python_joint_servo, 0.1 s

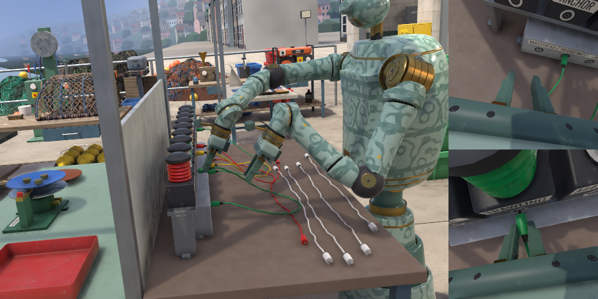R joints 95 -2 -112 55 -120 69 -134, 637 3 164, 44 0 -90, 0 -100 0, 16. L joints 28 16 -22 120 57 -128 73, 508 188 185, 58 -1 -82, 0 -100 1, 27. Torso joints 386. Base. Camera 616 1429 593, -3 -97 -25, -100 5 -7
right.servo_j([1.653, -0.030, -1.960, 0.956, -2.100, 1.197, -2.333])
right.gripper.move(0.016)
left.servo_j([0.495, 0.278, -0.378, 2.086, 0.987, -2.229, 1.274])
left.gripper.move(0.027)
torso.move(0.386)
base.move(0.000, 0.000, 0.000)

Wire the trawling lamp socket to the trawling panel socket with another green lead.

right.servo_j([1.630, -0.065, -1.949, 0.848, -2.074, 1.182, -2.403])
right.gripper.move(0.000)
left.servo_j([0.499, 0.279, -0.379, 2.074, 0.984, -2.218, 1.267])
